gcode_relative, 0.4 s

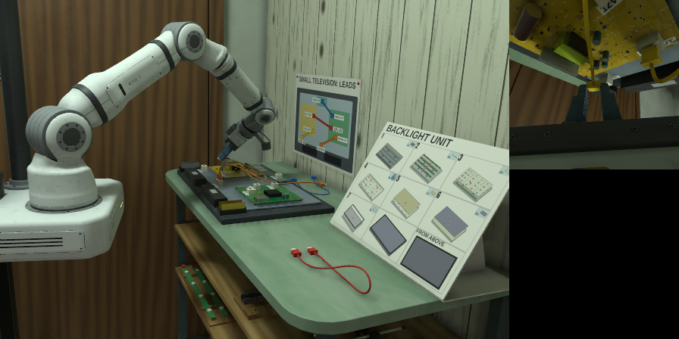R 470 493 88, -51 45 -73, -50 -85 -17, 17. Base. Camera 330 -1092 426, 15 96 -24, 99 -15 2

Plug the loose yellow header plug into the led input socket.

G91 G1 X-17.5 Y3.8 Z26.9 A10.5 B-26.1 C-5.8 S0.0
